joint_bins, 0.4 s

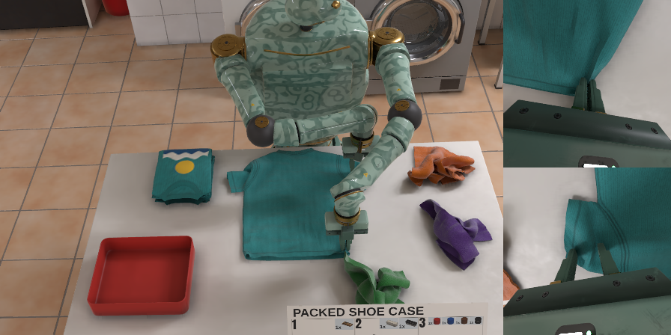R joints 91 -15 -91 88 -139 111 65, 356 155 14, 0 1 -100, 3 -100 -1, 37. L joints 104 8 -105 51 127 -93 72, 649 89 14, 0 -1 -100, -3 100 -1, 4. Torso joints 211. Base. Camera 1773 -24 1455, -70 -8 -71, -3 100 -8

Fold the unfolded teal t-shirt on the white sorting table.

128 130 128 130 128 128 129 69 128 128 128 128 128 128 128 0 128 128 128 128
